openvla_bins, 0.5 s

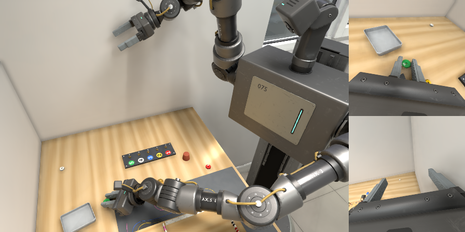R -197 -273 857, -87 50 5, -32 -64 70, 110. L -238 299 850, -83 29 47, 21 -63 75, 24. Base. Camera 790, 0 -77 -64

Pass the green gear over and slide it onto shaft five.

121 197 120 132 117 94 188 131 110 112 105 131 137 0 128 128 128
